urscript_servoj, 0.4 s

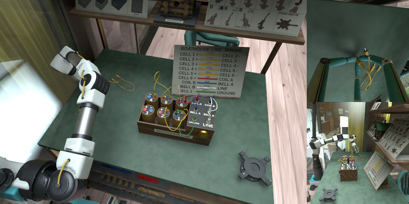R joints 116 2 -115 61 -92 79 -85, 740 18 34, 39 -29 -87, 69 -53 48, 9, tips 0 -12 199, 10 4 200, -10 4 200. Torso joints 245. Base. Camera -84 -555 992, 60 14 -78, 19 -98 -3
servoj([2.0202, 0.0353, -2.0132, 1.0568, -1.5979, 1.3826, -1.4841])
rq_move(242)
set_thumb([0.000, -0.012, 0.199])
set_index([0.010, 0.004, 0.200])
set_middle([-0.010, 0.004, 0.200])
set_torso([0.245])
set_base([0.000, 0.000, 0.0000])

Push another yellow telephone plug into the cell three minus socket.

servoj([2.0238, 0.0226, -2.0199, 1.0916, -1.6101, 1.3889, -1.4533])
rq_move(255)
set_thumb([0.000, -0.007, 0.197])
set_index([-0.001, 0.001, 0.196])
set_middle([0.002, 0.000, 0.196])
set_base([0.000, 0.000, 0.0005])
